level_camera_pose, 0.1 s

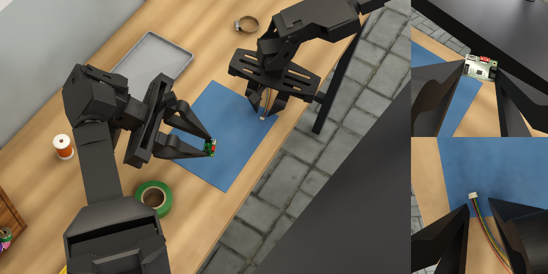R 137 835 551, -4 100 -3, -93 -2 37, 19. L 19 751 424, 85 49 -19, -22 -1 -98, 29. Camera 853, 3 86 50, 100 -4 0
R534709388496600497407498537019 L505688356585549481478499402029

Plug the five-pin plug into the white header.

R535709387496600499407497537019 L505688356585549481478499402024
